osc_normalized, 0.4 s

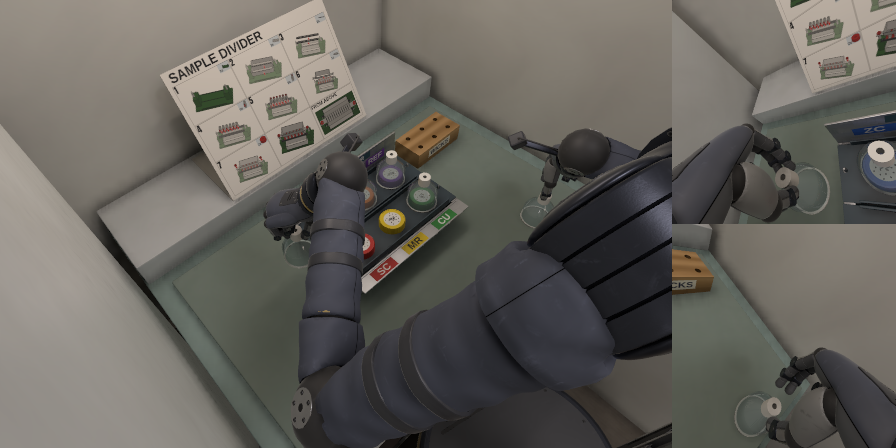R 376 -188 120, 0 0 -100, 58 -82 0, 36, tips 15 21 124, 24 72 125, 6 72 125, -10 40 66, -22 39 59. L 500 327 178, 1 1 -100, -74 -67 -1, 16, tips 15 -30 124, 24 -60 126, 7 -62 125, -10 -43 56, -22 -42 51. Base. Camera 18 456 836, 55 -24 -80, -48 -88 -6

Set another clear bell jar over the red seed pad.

[-0.021, -0.033, -0.022, 0.005, -0.006, -0.044, 0.25, 0.000, 0.000, 0.000, 0.000, 0.000, 0.000, 0.000, 0.000, 0.000, 0.000, 0.000, 0.000, 0.000, 0.000, 0.000, -0.180, -0.500, 0.072, 0.000, 0.000, 0.000, 0.97, 0.000, 0.000, 0.000, 0.000, 0.000, 0.000, 0.000, 0.000, 0.000, 0.000, 0.000, 0.000, 0.000, 0.000, 0.000, 0.000, 0.000, 0.000]
